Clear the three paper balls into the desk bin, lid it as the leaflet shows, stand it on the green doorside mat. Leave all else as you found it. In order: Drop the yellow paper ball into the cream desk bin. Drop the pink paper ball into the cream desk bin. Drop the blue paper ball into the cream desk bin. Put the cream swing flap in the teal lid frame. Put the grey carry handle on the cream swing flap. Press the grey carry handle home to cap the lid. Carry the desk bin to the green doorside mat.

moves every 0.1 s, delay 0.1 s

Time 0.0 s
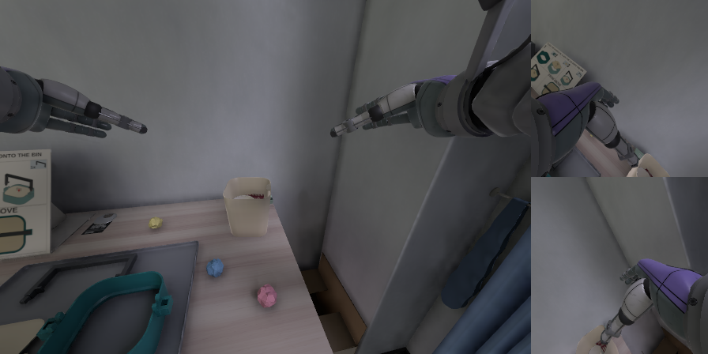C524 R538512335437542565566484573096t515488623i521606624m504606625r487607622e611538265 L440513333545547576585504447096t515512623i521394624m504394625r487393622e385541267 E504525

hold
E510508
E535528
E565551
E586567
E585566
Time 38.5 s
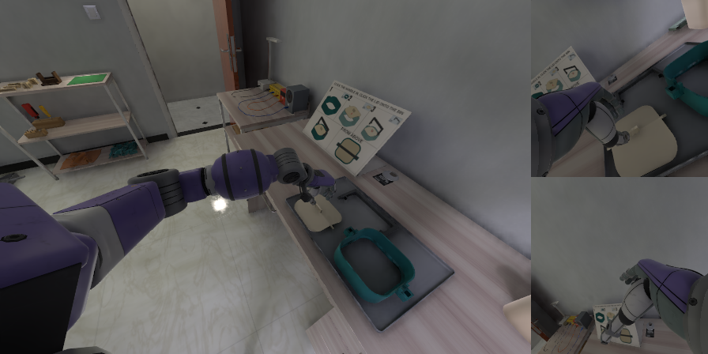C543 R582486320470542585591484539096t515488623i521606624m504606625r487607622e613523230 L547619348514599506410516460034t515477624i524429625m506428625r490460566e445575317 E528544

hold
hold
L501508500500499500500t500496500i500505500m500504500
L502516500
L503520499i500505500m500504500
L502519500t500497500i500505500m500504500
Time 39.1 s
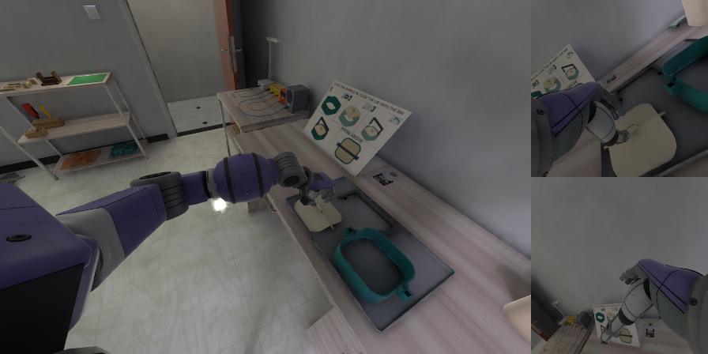C543 R582486320470542585591484539096t515488623i521606624m504606625r487607622e613523230 L547624348514599506410515459026t515474624i524433625m506432625r490460566e446577315 E528544

L502516500i500505500m500504500
L502514501t500497500i500505500m500504500
L501508501t500497500i500505500m500504500
Lt500497500i500505500m500504500
L500500500t500497500i500505500m500505500
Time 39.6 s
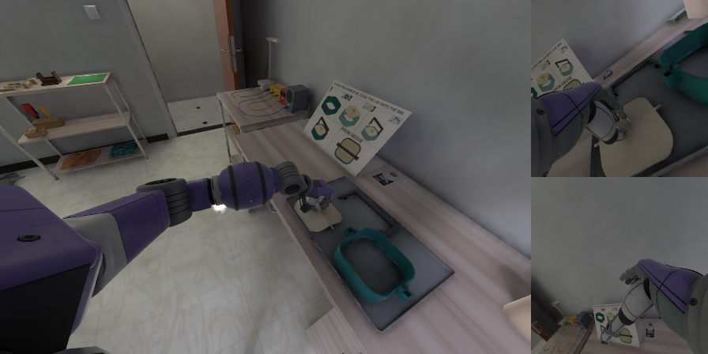C543 R582486320470542585591484539096t515488623i521606624m504606625r487607622e613523230 L548629348514599506410515459015t515470624i524441625m506439625r490460566e448579314 E528544

Lt500497500i500505500m500505500
Lt500497500i500505500m500505500
Lt500496500i500506500m500505500
Lt500496500m500505500
Lt500496500i500502499m500505500
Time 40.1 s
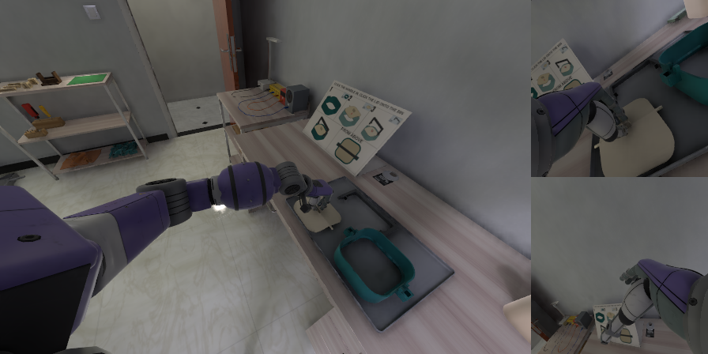C543 R582486320470542585591484540096t515488623i521606624m504606625r487607622e613523230 L548629348514599506410516459004t515466624i524448626m506446625r490460566e448579314 E528544

Lt500496499i499504498m500501499r500500499
Lt501491497i498506498m500502498r500500497
Lt501486495i497508497m499504497
Lm499505497r500500497
Lt502487496i498509497m499507497r500500497
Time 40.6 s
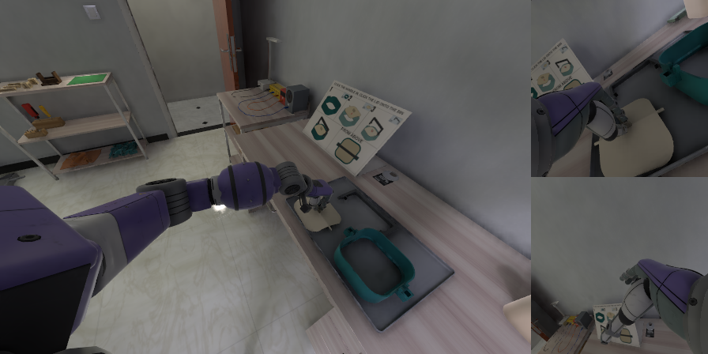C543 R582486320470542585591484539096t515488623i521606624m504606625r487607622e613523230 L548630348514599506410516459001t514464624i523449626m506447625r490460563e448579314 E528544

Lm500507497r500500497
Lr500500497
Lr500499497
L500498500
L500488499t502486495r500499498
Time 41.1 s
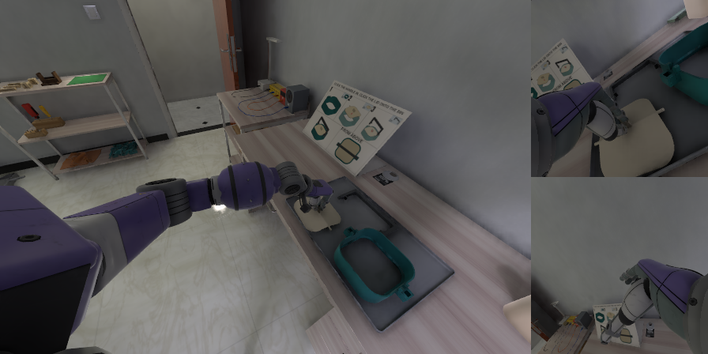C543 R582486320470542585591484539096t515488623i521606624m504606625r487607622e613523230 L548629348514599506410515459001t515465624i524450626m506447625r490459558e448579314 E528544

L501475497
L505464492500499500500r500499498
L509459485500498500500e503489508
L515464474500498500500e510493505
L520476464500498500500e517501501
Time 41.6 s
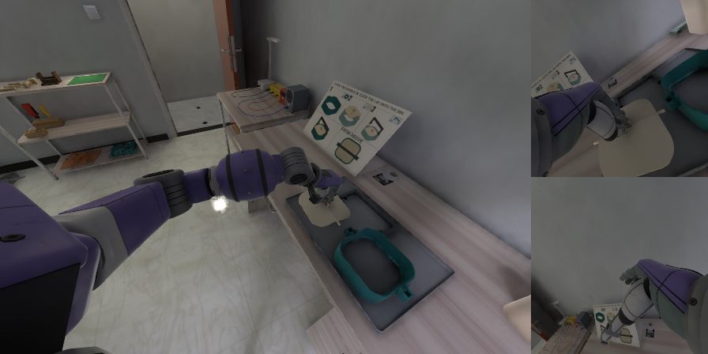C543 R582486320470542585590484540096t515488623i521606624m504606625r487607622e613523230 L552612341514599507411516457001t515465624i524450626m506447625r490458556e449575317 E528544

L525488457500498500500
L526498455500498501500
L526502455500498500500
L526503456500498500500
L526503455500498500500
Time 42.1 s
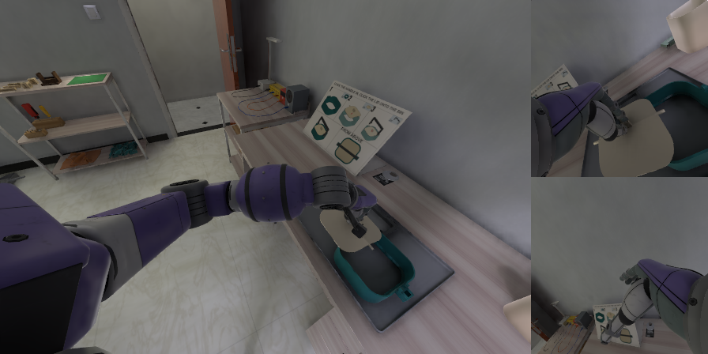C543 R582486319470542585591484539096t515488623i521606624m504606625r487607622e613522231 L566610315514599507413516453001t515465624i524450626m506447625r490458556e463582312 E528544

L525503457500498500500e531510485
L520503465e526506488
L514502476500499500500
L507501487
hold
